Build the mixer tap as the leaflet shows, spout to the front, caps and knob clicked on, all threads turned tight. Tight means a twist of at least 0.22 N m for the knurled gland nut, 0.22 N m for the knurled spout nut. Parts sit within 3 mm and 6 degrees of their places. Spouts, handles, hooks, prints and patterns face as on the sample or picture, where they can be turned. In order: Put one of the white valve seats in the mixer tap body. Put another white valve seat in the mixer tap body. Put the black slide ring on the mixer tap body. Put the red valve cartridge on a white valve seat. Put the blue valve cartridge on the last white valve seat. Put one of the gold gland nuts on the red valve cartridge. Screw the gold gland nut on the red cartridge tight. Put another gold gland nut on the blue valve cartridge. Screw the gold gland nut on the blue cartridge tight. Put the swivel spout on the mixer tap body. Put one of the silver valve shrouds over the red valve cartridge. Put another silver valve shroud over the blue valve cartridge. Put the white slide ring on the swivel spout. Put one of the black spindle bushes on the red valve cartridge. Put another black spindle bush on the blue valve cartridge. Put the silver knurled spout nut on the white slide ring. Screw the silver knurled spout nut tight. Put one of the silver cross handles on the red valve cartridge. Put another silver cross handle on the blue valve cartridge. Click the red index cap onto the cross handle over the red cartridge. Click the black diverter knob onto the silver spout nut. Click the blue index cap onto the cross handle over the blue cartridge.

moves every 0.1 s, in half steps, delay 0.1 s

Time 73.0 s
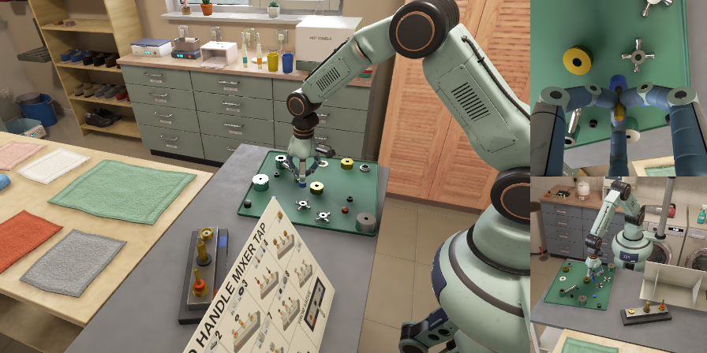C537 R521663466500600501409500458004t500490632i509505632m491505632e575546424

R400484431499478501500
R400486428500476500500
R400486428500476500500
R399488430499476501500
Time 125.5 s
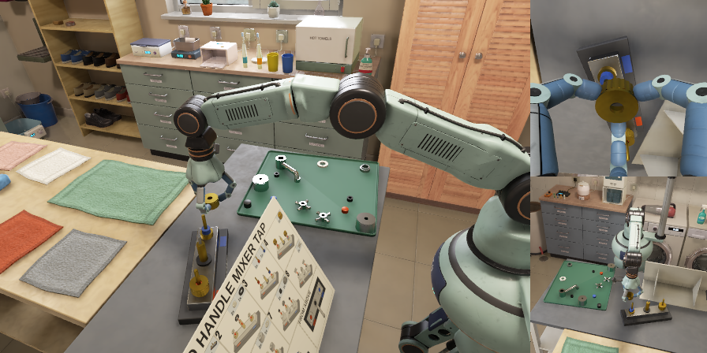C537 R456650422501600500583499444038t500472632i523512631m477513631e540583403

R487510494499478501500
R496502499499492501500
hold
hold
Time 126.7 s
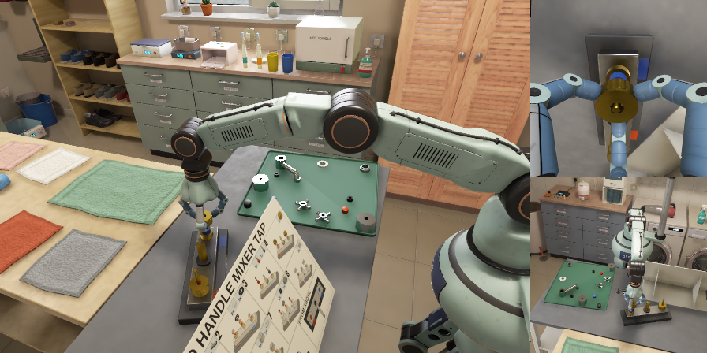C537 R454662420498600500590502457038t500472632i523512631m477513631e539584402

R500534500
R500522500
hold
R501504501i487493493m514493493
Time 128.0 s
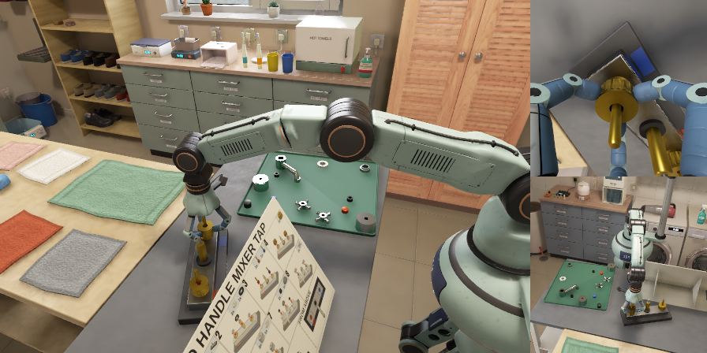C537 R454670420498600502536503407038t500472632i522512631m477513631e538588402

R499504501500610500500
R499504501499612499500
R499504501499610499500
R499504501499610499500
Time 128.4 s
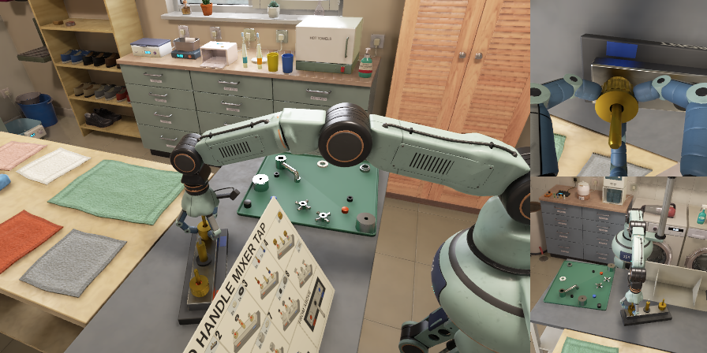C537 R454670420501600502446502416038t500472632i522512631m477513631e537592402

R500504503499610499500
R500504503499612499500
R500504503501610499500
R500504503501610499500
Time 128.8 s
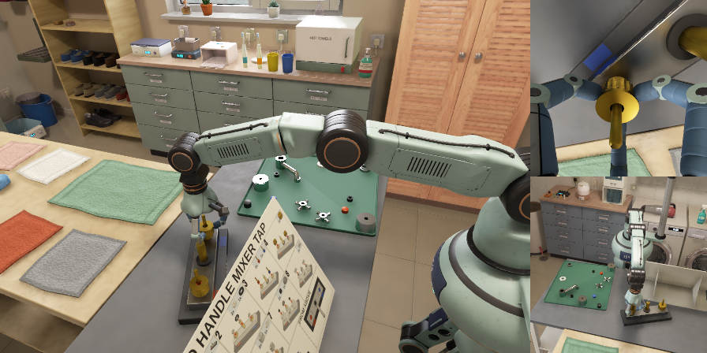C537 R454670420502600501402502483038t500472632i523512631m477514631e536596402

R502504504499612499500
R502504504499612499500
R502504504499610499500
R503504503499612499500
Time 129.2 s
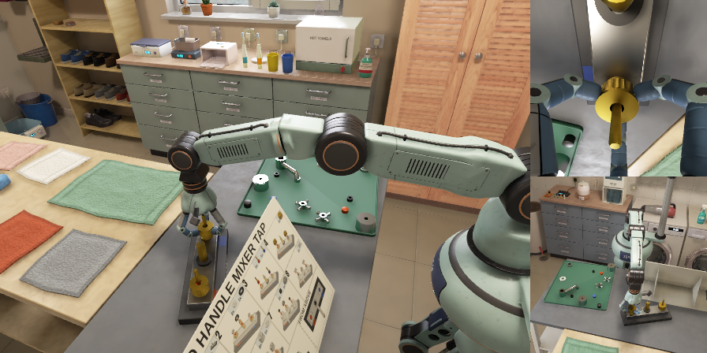C537 R453670420502600499415502552038t500472632i523512631m478513631e536597403

R503504503499612499500
R503504503499610499500
R503502503500610497500
R504502501500610497500
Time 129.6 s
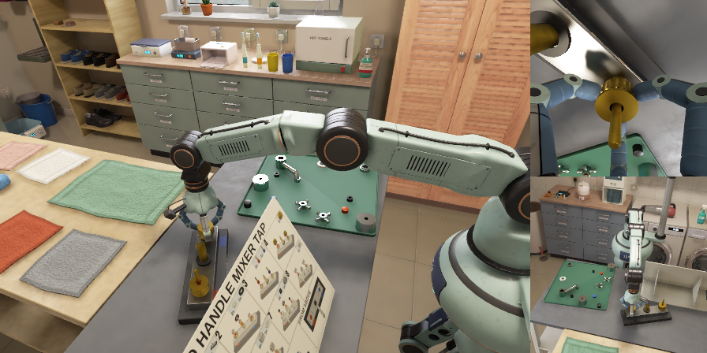C537 R454670420500600497491503600038t500472632i523512631m478513631e537594404

R503504500500612500500i481493489
R503504500500612500500
R503502500499610499500
R503502500499610499500
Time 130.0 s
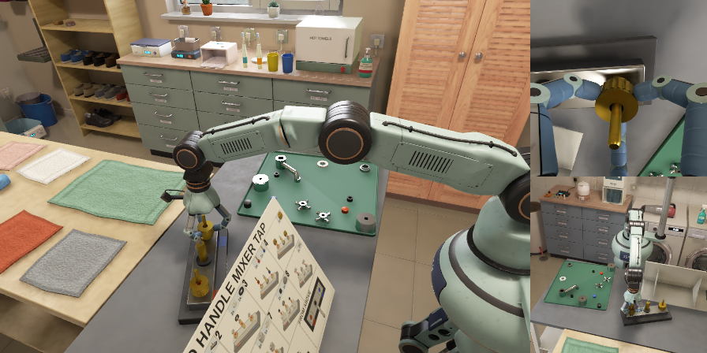C537 R454670420498600498568503573038t500472632i523512631m477513631e538589403

R503502500499612499500
R501502499499602499500
R501502499500562500500
R501502501500522500500
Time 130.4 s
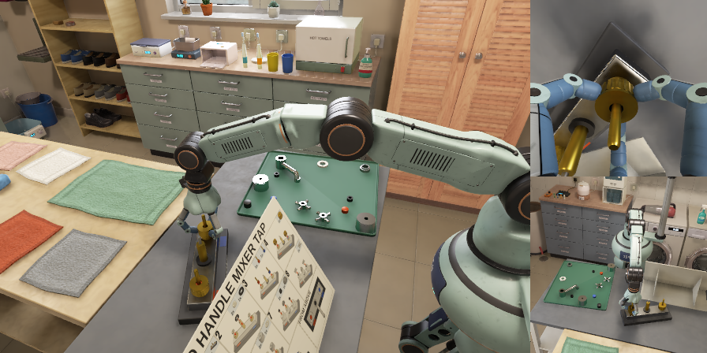C537 R454670420497600499600503506038t500472632i522512631m477513631e538587403

hold
hold
Rt500506497i491496496m510495496
R500504500500494500500t500499500i499500500m501500500
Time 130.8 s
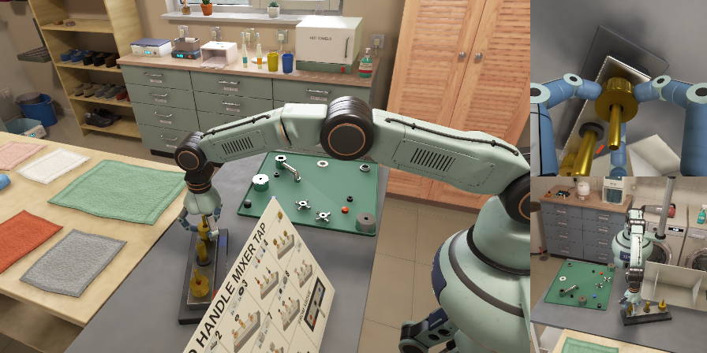C537 R454670420497600500600503502038t500472632i522512631m477513631e538588403

R500504500500482500500t500498500i502501500m498501500
R500502500500464500500t500497500i503501500m498502500
R500502500501430501500i502501500
R500500500503400500500
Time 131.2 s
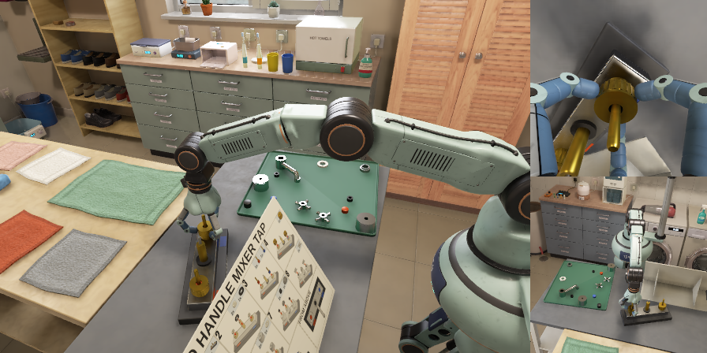C537 R454671420498600499597502523043t500468632i524513631m475514632e538588403

R500498500503388500500i501501500
R500500500503384503500m499500500
R500500500503384503500
R500498500503386500500
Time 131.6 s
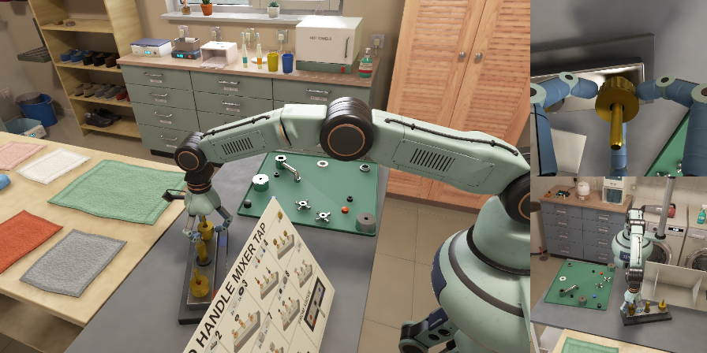C537 R454670420498600500537501593045t500468632i526515631m474515632e538588403

R499500499503384500500
R499500499501384501500
R500500500501384501500
R501500501503384500500
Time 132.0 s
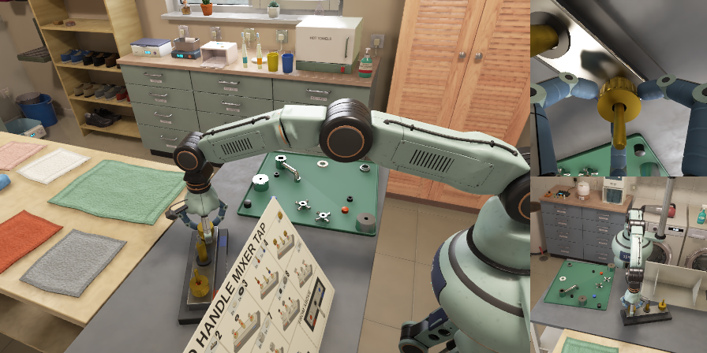C537 R454670420498600499452500588046t500468632i526515632m474515632e538589403

R500500500503384500500
R499498499501386501500
R500498500501386501500
R501498501503384500500i499498500
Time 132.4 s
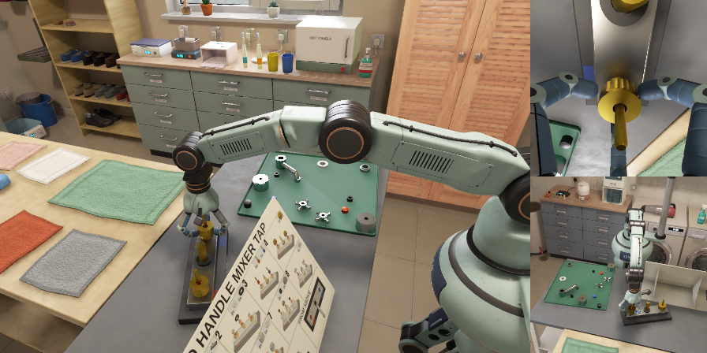C537 R454670420499600499402499520046t500468632i526515632m474515632e538589403

R500500500503384500500i500499500
R499500499501384501500
R500500500501386501500i499499500
R500498500501386501500t500501500i499500500
